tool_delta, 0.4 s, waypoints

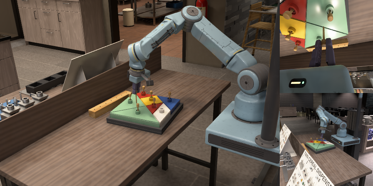R -47 578 1311, -13 99 10, -62 0 -78, 11. Base. Camera 1530, -2 41 91, 100 4 0

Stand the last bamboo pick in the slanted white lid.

R590460495502501511489 B500500500
